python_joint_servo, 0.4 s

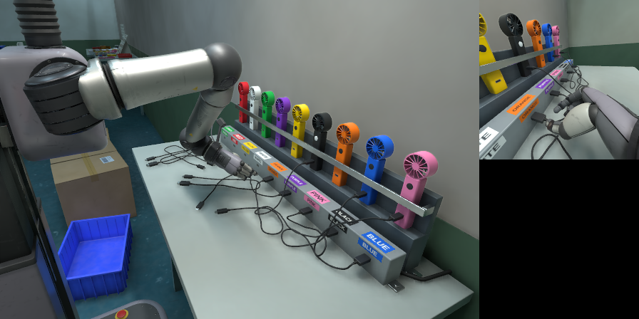R joints 102 5 41 108 57 97 44, 492 -80 868, 81 -5 -59, -6 -100 0, 7, tips 13 26 103, 13 54 104, 6 36 62, -8 34 55. Torso joints 773. Base. Camera 80 -724 1269, 45 78 -43, 87 -49 1
arm.servo_j([1.785, 0.093, 0.710, 1.892, 0.992, 1.686, 0.773])
arm.gripper.move(0.007)
arm.move_thumb(0.013, 0.026, 0.103)
arm.move_index(0.013, 0.054, 0.104)
arm.move_middle(0.006, 0.036, 0.062)
arm.move_ring(-0.008, 0.034, 0.055)
torso.move(0.773)
base.move(0.000, 0.000, 0.000)

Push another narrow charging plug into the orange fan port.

arm.servo_j([1.931, 0.146, 0.392, 2.253, 0.369, 1.579, 0.934])
arm.gripper.move(0.014)
arm.move_thumb(0.012, 0.021, 0.105)
arm.move_index(0.012, 0.058, 0.106)
arm.move_middle(0.006, 0.036, 0.063)
